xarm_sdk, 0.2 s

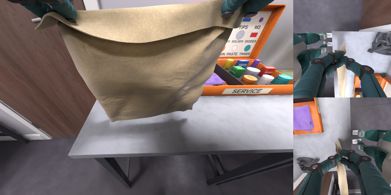R 329 -96 237, 1 0 -100, -100 1 -1, 0, tips 0 -10 145, 12 3 146, -12 2 146. L 331 94 232, 0 0 -100, 100 -1 0, 0, tips 0 6 145, 12 -6 146, -12 -3 146. Base. Head 0 42. Camera 191 0 227, 74 0 -67, 0 -100 0
right.set_servo_cartesian([329.2, -96.0, 237.2, -179.3, 0.1, -90.4])
right.set_gripper_position(0)
right.move_thumb(0.0, -10.1, 145.2)
right.move_index(11.5, 3.0, 146.0)
right.move_middle(-11.5, 2.1, 145.9)
left.set_servo_cartesian([331.4, 94.0, 232.1, 179.9, 0.1, 89.4])
left.set_gripper_position(0)
left.move_thumb(0.0, 6.4, 145.3)
left.move_index(11.5, -5.9, 145.6)
left.move_middle(-11.5, -2.9, 145.7)
base.move(0.0, 0.0, 0.0)
head.move(0.0, 42.0)

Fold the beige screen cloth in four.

right.set_servo_cartesian([329.0, -95.8, 237.5, -179.4, 0.0, -90.4])
right.move_thumb(0.0, 11.2, 133.8)
right.move_index(11.5, -12.1, 138.4)
right.move_middle(-11.5, -13.5, 137.6)
left.set_servo_cartesian([331.5, 94.3, 232.7, 180.1, 0.0, 89.3])
left.move_thumb(0.0, -14.1, 133.6)
left.move_index(11.5, 9.3, 138.6)
left.move_middle(-11.5, 11.5, 138.1)
base.move(0.0, -0.1, 0.0)
head.move(-0.1, 42.1)
